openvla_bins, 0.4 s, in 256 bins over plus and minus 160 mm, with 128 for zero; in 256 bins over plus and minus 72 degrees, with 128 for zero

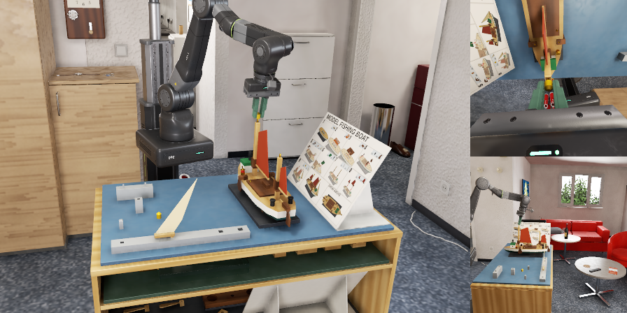R 77 -144 1500, -10 83 55, -95 9 -31, 14. Base. Camera 713, 3 -94 -35

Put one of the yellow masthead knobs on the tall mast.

128 135 131 129 128 128 1 128 128 128
